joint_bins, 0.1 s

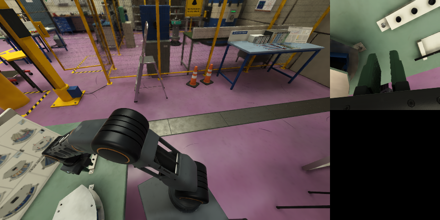R joints -53 31 95 0 54 -2, 349 389 102, 0 0 -100, 83 -56 0, 18. Torso joints 494. Base. Camera 13 130 675, 63 -32 -71, -45 -89 0

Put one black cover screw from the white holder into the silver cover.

131 137 121 127 126 132 48 128 128 128 128
